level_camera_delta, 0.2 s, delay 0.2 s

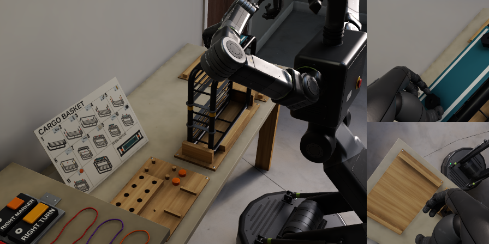R 349 788 1874, -70 61 37, 54 79 -29, 41, tips 15 19 124, 24 75 125, 6 75 125, -10 40 66, -21 39 60. L 120 773 1446, -1 100 0, 74 1 -67, 17, tips 26 -25 124, 15 -71 125, 7 -44 63, -10 -43 56, -22 -41 51. Base. Camera 1180, 0 60 80, 100 0 0

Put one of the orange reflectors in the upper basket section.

R500500500500500500501t500499500i500500501m500501500r500500500l500500500 L500498500500500500510t491508500i500494500m500502509r500502506l501502506 B500500500
